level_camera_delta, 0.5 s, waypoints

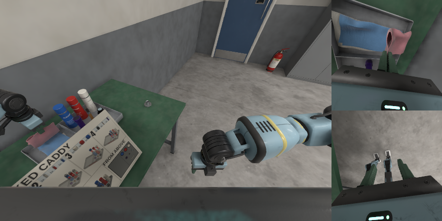R 149 540 182, -1 100 1, 100 1 1, 59. L -590 484 340, -22 97 9, -88 -23 42, 3. Base. Head 0 46. Camera 643, 0 72 70, 100 0 0

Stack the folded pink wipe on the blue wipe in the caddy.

R500500500 L578574463495500491497 B500500500 E500500
